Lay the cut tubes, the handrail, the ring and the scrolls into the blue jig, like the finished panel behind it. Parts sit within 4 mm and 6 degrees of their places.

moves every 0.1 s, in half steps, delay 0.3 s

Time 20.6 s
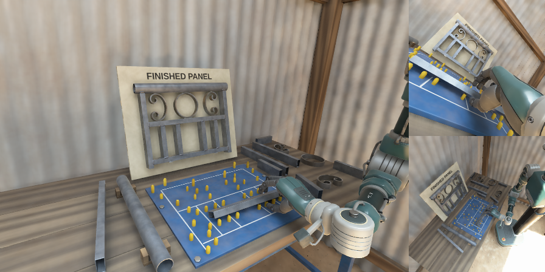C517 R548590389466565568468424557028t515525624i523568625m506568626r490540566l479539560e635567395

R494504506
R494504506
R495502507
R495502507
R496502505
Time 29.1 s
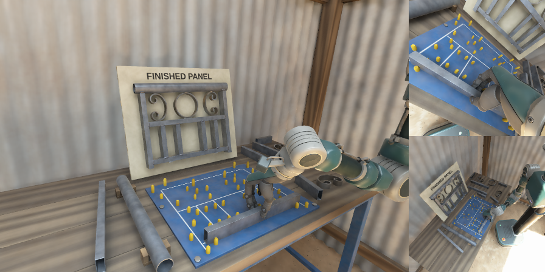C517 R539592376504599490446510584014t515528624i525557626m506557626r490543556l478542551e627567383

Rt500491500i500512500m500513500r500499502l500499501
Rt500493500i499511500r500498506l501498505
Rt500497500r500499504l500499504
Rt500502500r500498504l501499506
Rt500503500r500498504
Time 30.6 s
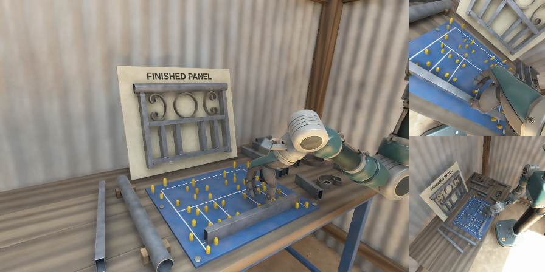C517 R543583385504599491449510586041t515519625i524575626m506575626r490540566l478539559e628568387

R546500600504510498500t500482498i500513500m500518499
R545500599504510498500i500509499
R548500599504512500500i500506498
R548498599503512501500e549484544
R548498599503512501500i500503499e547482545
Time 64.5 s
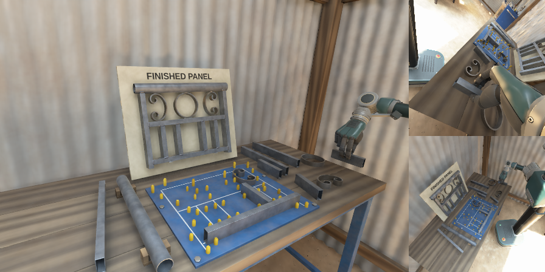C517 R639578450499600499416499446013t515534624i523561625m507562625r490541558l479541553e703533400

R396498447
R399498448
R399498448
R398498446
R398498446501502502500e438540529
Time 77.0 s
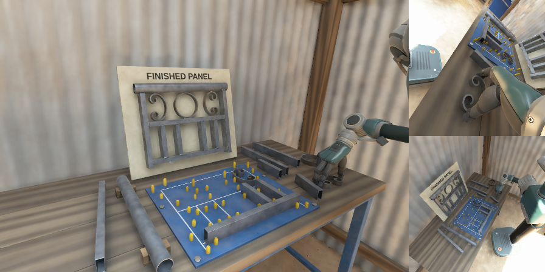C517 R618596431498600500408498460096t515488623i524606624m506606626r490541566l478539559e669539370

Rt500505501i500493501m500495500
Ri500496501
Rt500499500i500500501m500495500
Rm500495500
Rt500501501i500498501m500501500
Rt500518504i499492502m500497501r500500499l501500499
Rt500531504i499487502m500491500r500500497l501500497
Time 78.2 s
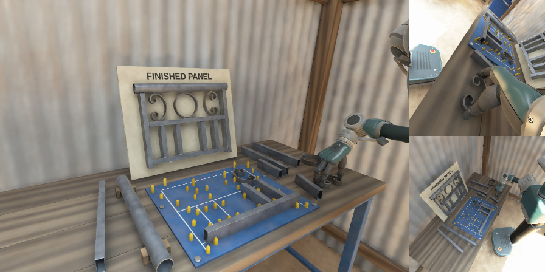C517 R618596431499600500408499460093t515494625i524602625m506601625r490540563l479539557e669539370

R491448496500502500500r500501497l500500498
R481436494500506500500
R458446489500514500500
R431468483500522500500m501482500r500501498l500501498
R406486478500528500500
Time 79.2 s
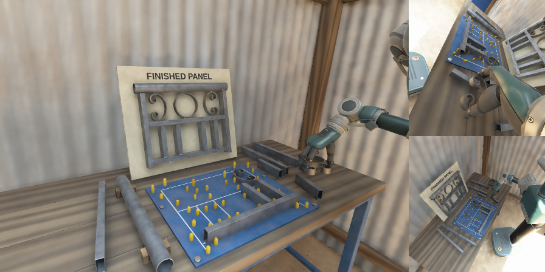C517 R596581426499600499401499483093t515494625i524602625m506601626r490542557l479541551e664545368

R387496473501536502500e429550495
R389496472501536502500e437540509
R389496472501536502500e443530524
R390496474501536502500e435528527
R390496474501536502500e423530526
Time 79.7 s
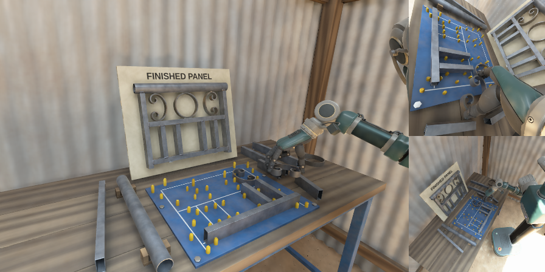C517 R569581420500600500401500513093t515494625i524602625m506601626r489543556l478542551e650555366

R390498474500536500500e414528526
R390498474500536500500e410522536
R390498474501536502500e403518530
R392498473501534502500e398512531
R391496471500534500500e395502537
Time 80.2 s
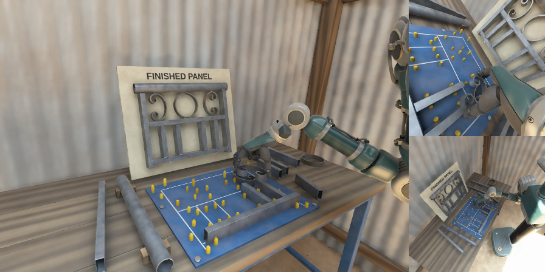C517 R536581413501600500412501547093t515494625i524602625m506601626r489543556l478542551e625565375

R391496471500536500500e392492543
R391496471499536503500e389486543
R396498472499532503500e391478539
R407502476500528500500e400472534
R432514480500522500500e428474526
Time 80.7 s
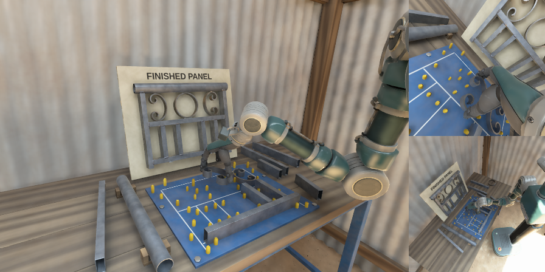C517 R506581406501600500432501573093t515494625i524602625m506601626r489543556l478542551e597565384

R458526486501514502500e459482518
R482528492499508503500e487492509
R495522496
R501512497
Rt501531502i497481503m501482500
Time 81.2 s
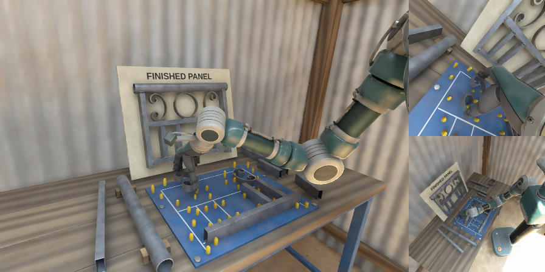C517 R488585402502600500447501585093t515494625i524602625m506601626r489543556l478542551e581560390

hold
hold
hold
hold
R504496498
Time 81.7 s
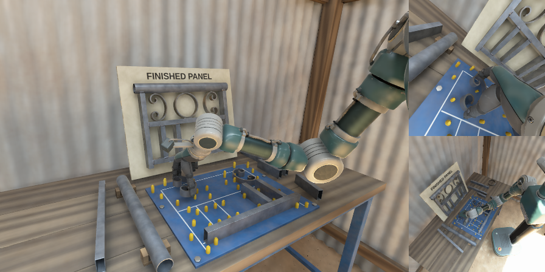C517 R487588401501600500449501586093t515493624i524601625m506601626r489543556l478542551e581560390

R505496497
hold
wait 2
R501500497501498497500
R502504495503496496500
R502508495503496496500
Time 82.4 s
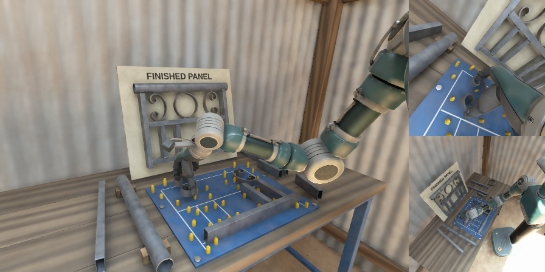C517 R488588401501600500449501586093t515493624i524601625m506601626r489543556l478542551e581560390

R502508495502496495500
R502508495502496495500t499531502
R500508496
R501510497500498500500
R501510497
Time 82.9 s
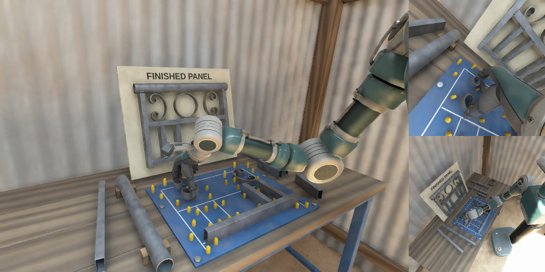C517 R488590401505600501446502584093t515493624i524601625m506601626r489543556l478542551e581559390

R503510496
R501510497
R501510497
R501510497
R503506496
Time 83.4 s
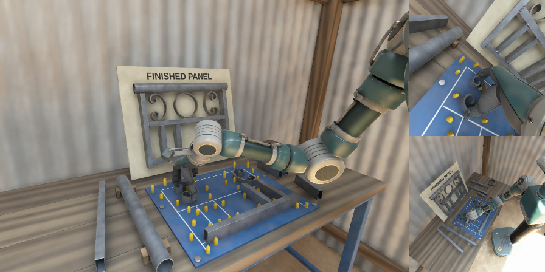C517 R488593401505600501445502583093t514493624i524601625m506600626r489543556l478542551e581560390

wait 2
Rt502530502i498482503m501483500
R501502497t501514503i499492502m501492501
Rt500499500i500501500m500500501
Rm500501500
Rt500499500i500501500m500502500
Ri500501500m500502500
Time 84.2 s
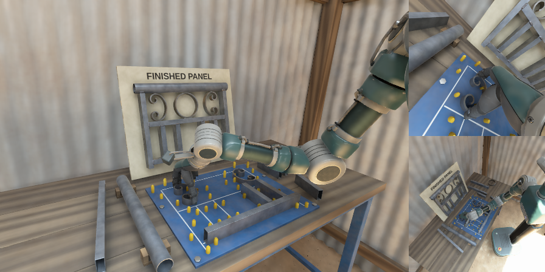C517 R488595401505600501445501583094t514492624i524602625m506601626r489543556l478542551e582560390

R502500499t500499500i500502500m500502500
Rt501499500m500502500
Rt501498500
R501492497
R501480497i499501500
R504460500
R513442500500496500500t501503501i500499500m501501499r500499504l500499503
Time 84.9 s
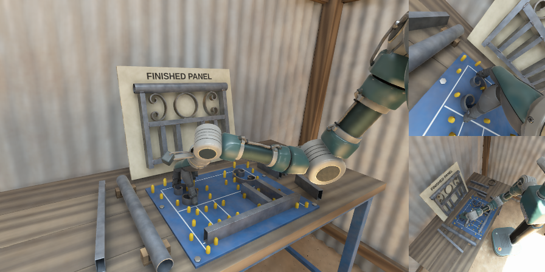C517 R488595401505600501445502583096t514487623i524605624m506605626r489543556l478542551e582560390

R533442502500488500500t501509502i500493501m501495499r501498510l501497509
R557460508500480500500t500515502i500487501m501489499
R581482515500474500500t500513501i500486501m500488500r500499506
R596494518499468498500i500488500m500488500e610490556
R603498517497464499500i500489500m500488500e625478562
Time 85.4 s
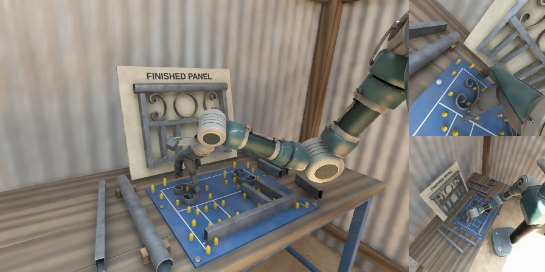C517 R493584401505600501440502580094t515492624i523601625m506603625r490541563l479539556e587560394

R604500516498464501500t500502498i500490500m500488500
R606502515498464501500t500508499i500489500m500488500
R606500515499462498500t500511500i500488500m500488500
R606500515499462498500t500512500i500495500m500489500
R604500516498464501500t500511500i500495500m500495500
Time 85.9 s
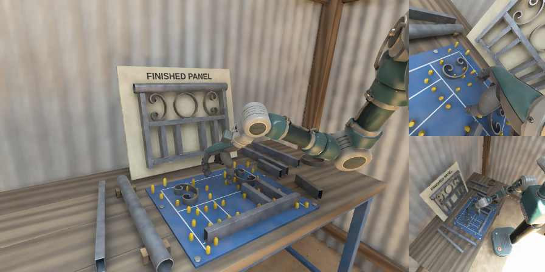C517 R516582406504600501421502561065t515504625i523583626m507585625r490540566l479539560e613556406

R600500516498466501500t500499500m500499500
R591500512498468501500t500506499i500493499m500496499r500500499l500501499e599374530
R584502509497468499500t500501500i500499500m500499500r501500500l500501500e587400500
R587502509497468499500t500505500m500499500r501500500e586424469
R592502514500470500500t500503500i500500499m500499500r500500501e582430455
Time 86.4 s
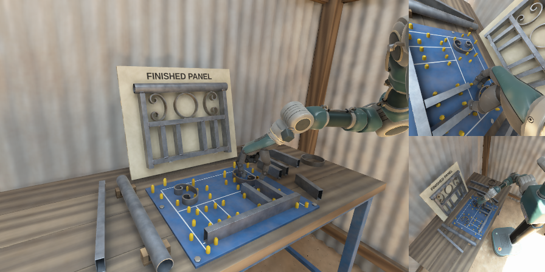C517 R546582411502600502404502529040t515517624i523571626m506572625r490540566l479539560e652524420

R591502516500472500500t501514497i500493498m500493498r499500498l500500498e573434453
R585502517500472500500t500501500i501500500m499500500r499500500l500499500e562462439
R580502518500472500500t500499501i500503501m500502501e558504411
R586502515500470500500r500500501e550526395
R587502514500468500500e538528402
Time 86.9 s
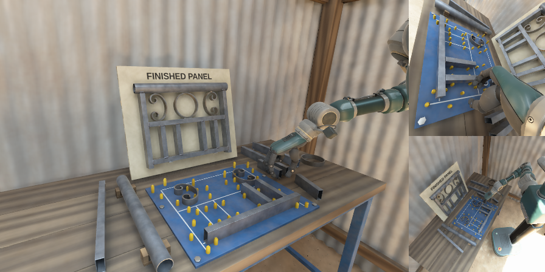C517 R569582415501600500400501501024t516527623i523566624m506567624r490540565l479540559e672507409

R572504511500472500500m500501500e520526428
R547506506500480500500e506526453
R522508502e499522473
R507508501499496498500e495520487
R499506498
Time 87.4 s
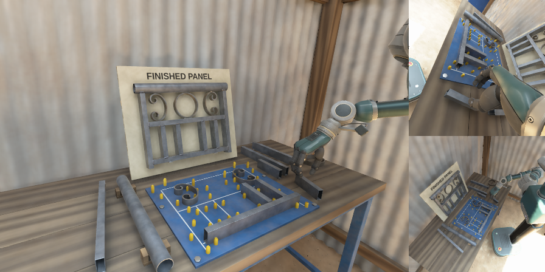C517 R590582419499600500403499477032t515523625i523571625m506570625r490540566l478539559e681514386

hold
hold
hold
hold
R497500499
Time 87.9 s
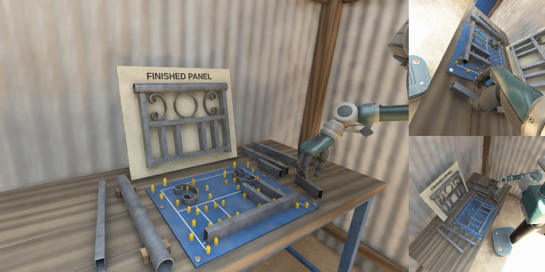C517 R592584419499600499404499474033t515523625i523571625m506571625r490540566l478539559e680516384

R496500500
R496502500
hold
R497500499
hold
R497500499
R498508501e496514493
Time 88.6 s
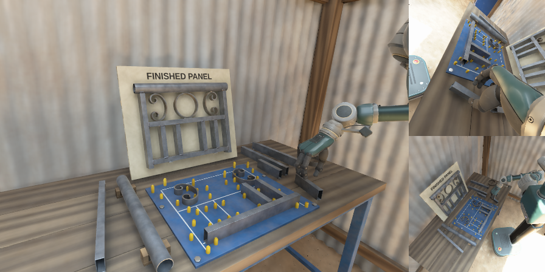C517 R592584419499600499404499474033t515523625i523571625m506571625r490540566l478539559e680517385

R499520503502502499500e491528484
R498532501e486540478
R497536499e482546476
R499530498e483540477
R499520498e487528484
Re493514492
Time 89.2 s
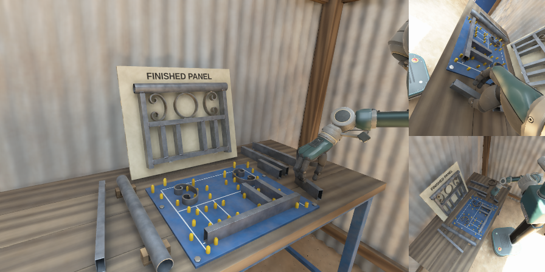C517 R592590420499600500403499474033t515523625i523571625m506571625r490540566l478539559e677524380

hold
hold
Rt500505500i500497500m500496500
Rt500507500i500495500m500495500
Rm500495500
Rt500506500i500495500m500495500
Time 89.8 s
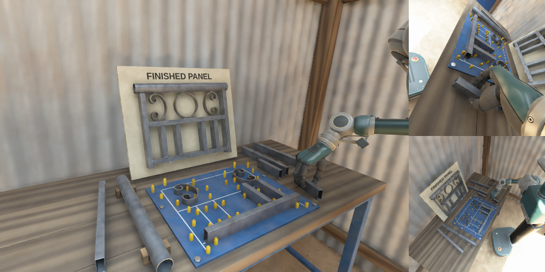C517 R592593420499600500403499474033t515523625i523571625m506571625r490540566l478539559e676528378

Rt500505500i500495500m500495500
Rt500505500i500495500m500495500
Rt500501500i500495500m500495500
Rt500502499i500499499m500499499
Rt500508497i500497499m500497498r500500499
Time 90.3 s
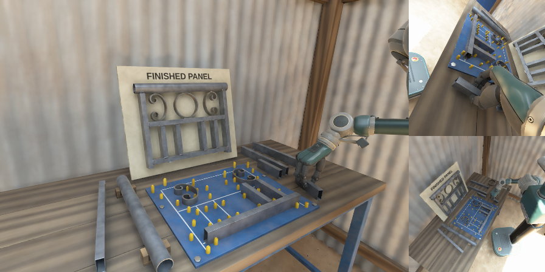C517 R592592420499600500403499474015t515532625i523563626m506562626r490540566l478539559e676528378

Rt501515495i499496498m500496497r500500497l501501498
R497498499t501517495i499494498m500493497
R497484499t501515495i499493498r500500497l501501497e494512489
R497468499t501514496r500500497e488522479
R494446497l501500498e485528476
R485434493r500500497l500500498e489518492
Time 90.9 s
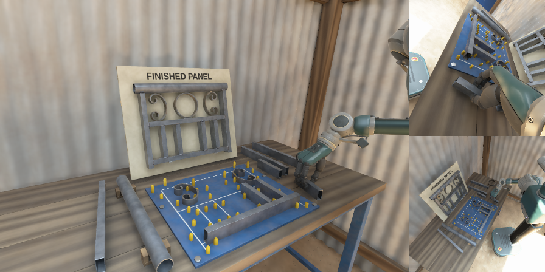C517 R592592420500600500403500474013t515534624i524562625m507562625r490540563l479539558e675529377

R465444482500496500500e491510516
R443466474500494500500r500501497l500500498e485512535
R421484464499492498500e470524549
R404494454500490500500r500501498l500501498
R396498452500488500500e447532565
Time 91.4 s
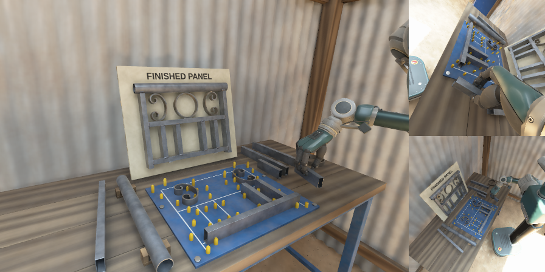C517 R587579417499600500404499472013t515534624i524562625m507562625r490540560l479540554e672534377

R395498450500488500500e441526576
R398498451501488502500t502514495r500501499l500501499
R397498449501490502500
R397498449498490501500
R397498449498488501500r499501499l500501499
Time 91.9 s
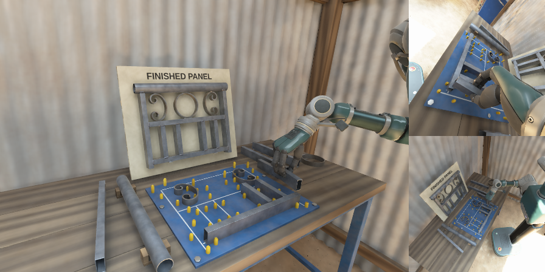C517 R564578407501600500407501464013t515534624i524562625m507562625r490541558l478541552e661540391

R398498451500488500500e392546523
R401498452501490502500e388544509
R406500453499490503500e395536500
R418504458499490503500e409526495
R440516469500494500500e437516489
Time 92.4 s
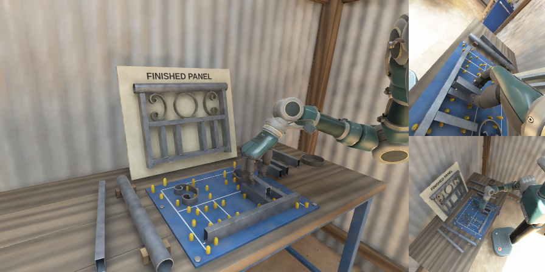C517 R537578394501600500411501454013t516534624i524562625m507562625r490542556l478542551e635551403

R463528479500496500500
R484528488
R497522495
R502512499
hold
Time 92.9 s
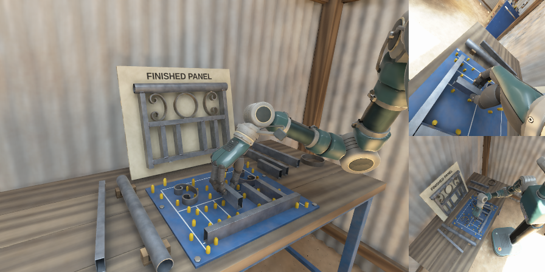C517 R517583385501600500415501448013t516534624i524562625m507562625r489542556l478542551e614558401

hold
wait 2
R503498496
R504496495
hold
hold
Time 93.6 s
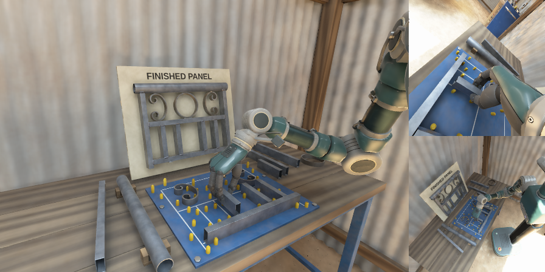C517 R517585385501600500415501448013t516534624i524562625m507562625r489542556l478542551e615558401

hold
R503500496
R504504495496498502500
R506506494495496503500
R506508494
R505508493
R504510491
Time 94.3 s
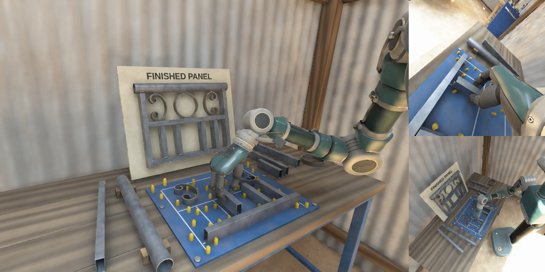C517 R518585385500600498415499447013t516534624i524562625m507562625r489542556l478542551e616558401

R500508491
R498506492
R497506495
R501508497
R502510499500500500500
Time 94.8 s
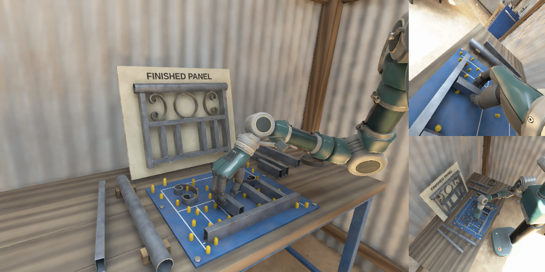C517 R519588383500600498416498446013t515534624i524562625m507562625r489542556l478542551e617558400

R502510499
R501510497t502513496i499492497m499492497r500501500
R501506497
R502502499
hold
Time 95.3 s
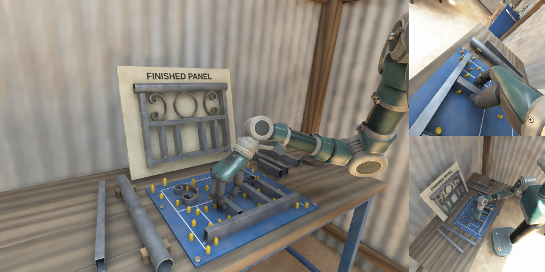C517 R519590383500600497416498446013t516534624i524562625m507562625r489542556l478542551e617559399

hold
Rt501509498i499495499m499495499
Rt500502500i500499500m500499500
Rt500499500i500501500m500501500
R501502497t500499500i500501500m500501500
Rt500498500i500502500m500502500
Rt500498500i500502500m500502500
Rt500493500i500507500m500506500r500499502l500499501
Ri500505500r500500504l501498504
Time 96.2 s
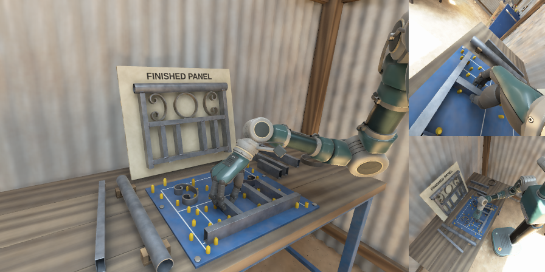C517 R519591383500600497416498446016t516532625i524563625m506563626r490543556l478542551e617559399

Rr500499505l500499503
Rt499498500r500499503l501498505
Ri499500500r500497504l500500503
Rr500498504l500500503
R501494497l500500502
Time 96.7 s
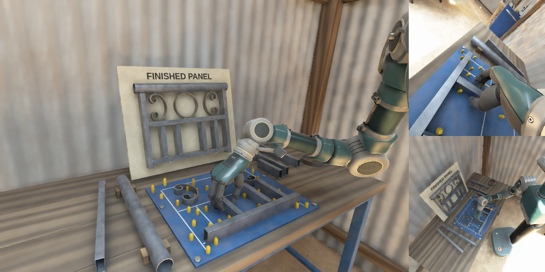C517 R519591383500600497416498446029t516525625i524569625m506569626r490542560l478541554e617559399

R501484497r500500502
R496472497r500500502
R482458496l501500501
R462454493t500497500i500503500m500503500
R437466489t500491500i500509500m500509500e426508497
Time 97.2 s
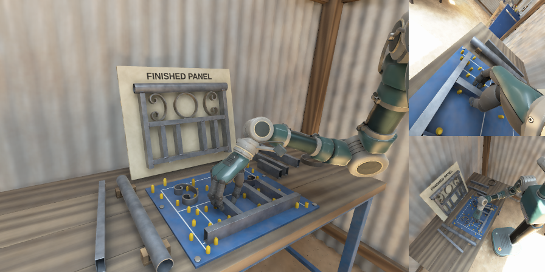C517 R519589383500600497416498446029t515525625i523569625m506569626r490540565l478540558e617558400

R417484486t500489500i500510500m500510500l500499501
R402494483500502500500
R397498483503502501500
R395498482503502501500
R395498482i500501500
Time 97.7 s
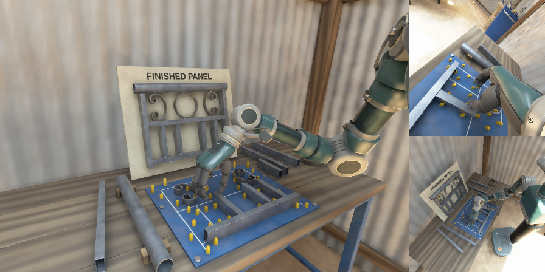C517 R506581381500600497416499446044t515518625i523576625m506577626r490540566l479540559e602559400

R395498482
R397498483e407464489
R406498483503502501500e417454507
R420498487e430452513
R445498491e452466504
